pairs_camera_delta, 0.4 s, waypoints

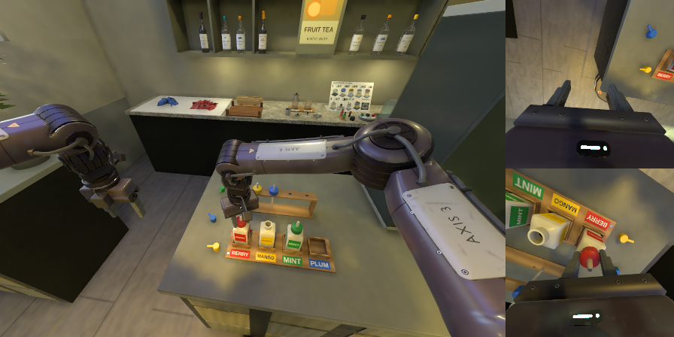R -40 184 588, 0 78 63, -93 24 -29, 36. L -378 133 510, 0 78 63, 100 0 0, 72. Base. Camera 645, 0 -78 -63

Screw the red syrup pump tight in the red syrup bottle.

R: position x=+0 y=-1 z=+0 rotation rx=-0.1 ry=+2.6 rz=+2.1 grip=+15 | L: position x=+0 y=+0 z=+0 | base forward=+0 left=+0 turn_left=+0.0
